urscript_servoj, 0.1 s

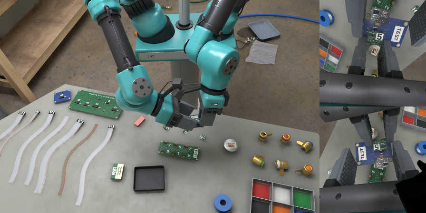R joints -11 45 87 55 50 47, 652 13 165, 6 87 -49, 95 9 29, 59. L joints -21 37 106 -36 29 -37, 659 60 168, 31 -15 -94, -95 -9 -30, 21. Camera 1104 1 817, -60 -10 -79, -5 99 -9
servoj([-0.1915, 0.7812, 1.5193, 0.9579, 0.8715, 0.8256]) # right
rq_move(95) # right
servoj([-0.3749, 0.6414, 1.8525, -0.6267, 0.4995, -0.6476]) # left
rq_move(198) # left

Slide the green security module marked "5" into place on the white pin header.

servoj([-0.1913, 0.7809, 1.5194, 0.9572, 0.8731, 0.8258]) # right
rq_move(121) # right
servoj([-0.3754, 0.6413, 1.8529, -0.6295, 0.4997, -0.6444]) # left
rq_move(255) # left
